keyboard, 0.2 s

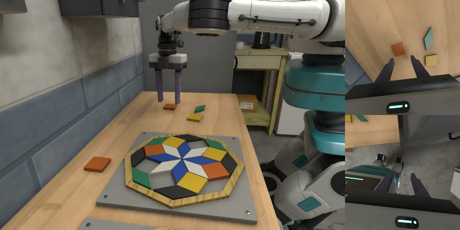R 436 29 950, 0 100 0, 40 0 92, 60. L -19 263 770, 0 100 -1, 91 -1 -42, 60. Base. Camera 310, -1 39 92, 100 2 0

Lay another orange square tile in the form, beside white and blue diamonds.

L> d3 f11 w23 q6
